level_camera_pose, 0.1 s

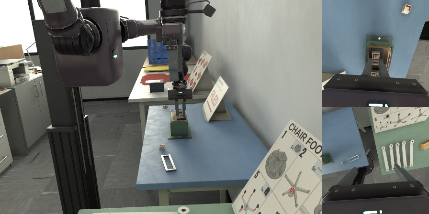R 32 131 720, 0 100 0, -14 0 -99, 110. L 69 430 1256, 0 100 0, -100 0 1, 19. Base. Camera 1313, -2 30 95, 100 6 0
R508533430500600500486500401110 L517608564500600500400500501019 B500500500

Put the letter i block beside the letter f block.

L517608564500600500400500501037
